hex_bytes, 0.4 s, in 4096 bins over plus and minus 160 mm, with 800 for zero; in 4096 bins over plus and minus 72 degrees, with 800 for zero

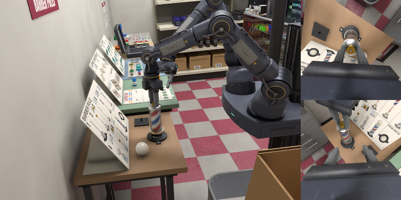R 13 479 1198, -34 72 -61, -87 0 49, 69. L -24 514 1073, 0 100 0, 47 0 -88, 33. Base. Camera 1504, -3 42 91, 100 8 0

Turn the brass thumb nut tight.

8008008008008008005EC8008027FE8067FA2A9B25800800800
